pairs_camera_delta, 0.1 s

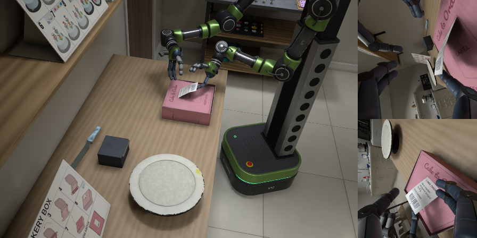R -10 -229 1781, 11 99 -10, -42 14 90, 75, tips 0 -46 145, 12 46 147, -12 46 147. L 85 -208 1769, -73 49 -49, 25 85 47, 80, tips 0 50 145, 12 -47 146, -12 -47 147. Base. Camera 1221, 5 -74 -68

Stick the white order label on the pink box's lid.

R: position x=+16 y=+46 z=-17 rotation rx=+0.1 ry=+0.0 rz=+0.2 grip=-1 index index_x=+0 index_y=+0 index_z=+0 middle middle_x=+0 middle_y=+0 middle_z=+0 | L: position x=+9 y=+15 z=+10 rotation rx=+0.5 ry=-0.8 rz=+0.9 grip=+1 thumb thumb_x=+0 thumb_y=+0 thumb_z=+0 index index_x=+0 index_y=+0 index_z=+0 middle middle_x=+0 middle_y=+0 middle_z=+0 | base forward=+0 left=+0 turn_left=+0.0
